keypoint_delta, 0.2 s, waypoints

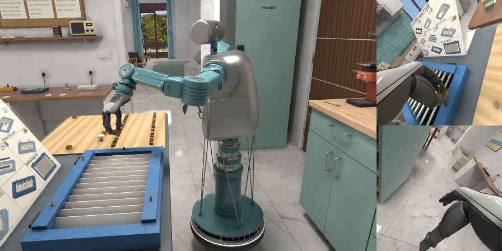R 19 545 1855, 8 100 -1, -99 8 14, 96, tips 15 -12 123, 21 106 124, 4 106 125. L -288 343 951, -1 100 0, 45 1 89, 18, tips 15 -30 125, 21 -63 126, 4 -63 125. Base. Camera 1340, -1 33 94, 100 2 0

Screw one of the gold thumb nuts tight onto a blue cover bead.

R500500500 L546500469494500488511500512t502484495i499511497m500505498 B500500500
